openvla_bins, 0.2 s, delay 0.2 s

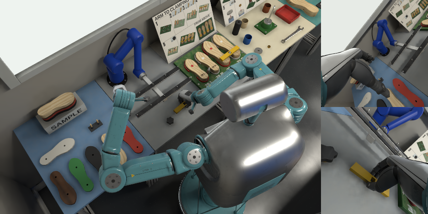R 132 -20 1529, -2 46 89, -65 -68 34, 21, tips 15 26 124, 22 62 126, 4 63 125. L -156 -19 1170, 0 48 87, 41 80 -44, 96, tips 15 12 123, 21 -106 124, 4 -106 125. Base. Camera 1345, 0 -48 -88

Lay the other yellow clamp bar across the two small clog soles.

140 122 107 128 128 128 17 128 128 128 128 128 128 128 128 128 128 128 128 128 128 128 255 128 128 128 128 128 128 128 128 128 128 128 128
